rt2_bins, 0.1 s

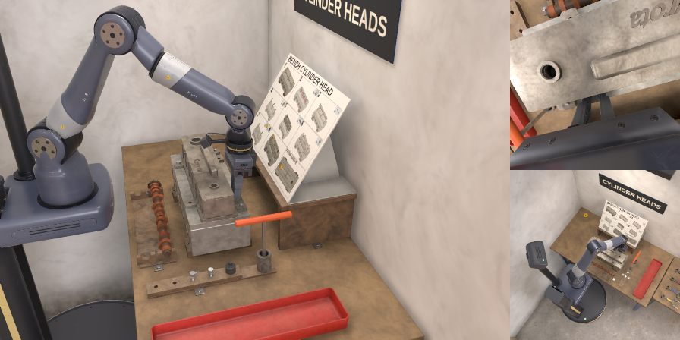R 503 -193 125, -9 0 -100, 1 100 0, 18. Base. Camera 261 -1239 793, 24 84 -49, 96 -28 -1

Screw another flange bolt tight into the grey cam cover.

0 128 128 128 129 128 127 194 128 128 128
